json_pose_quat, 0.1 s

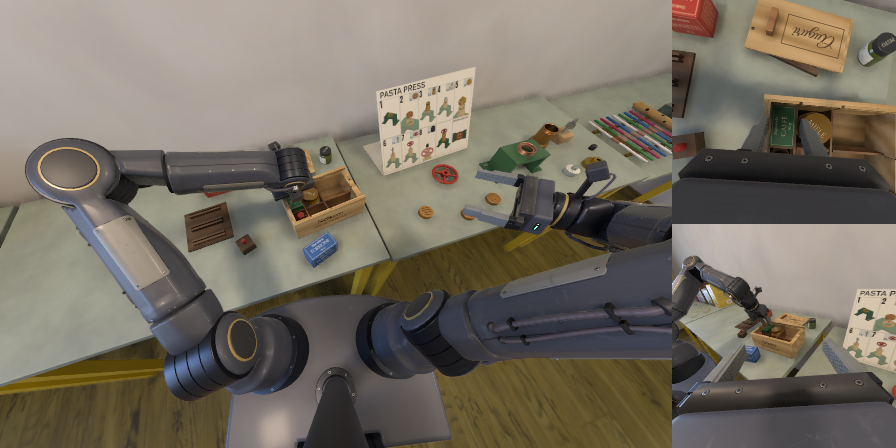R 311 -332 274, 57 80 -21, 80 -59 -6, 110. L 480 91 104, 42 16 -89, 36 -93 0, 45. Base. Camera 39 -7 650, 50 -5 -86, -9 -100 0
{"right": {"position": [0.311, -0.332, 0.274], "rotation": [0.304, -0.703, -0.335, -0.549], "gripper": 0.110}, "left": {"position": [0.480, 0.091, 0.104], "rotation": [0.041, -0.957, -0.176, -0.229], "gripper": 0.045}, "base": [0.000, 0.000, 0.000]}

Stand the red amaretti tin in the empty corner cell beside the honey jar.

{"left": {"position": [0.481, 0.094, 0.114]}}
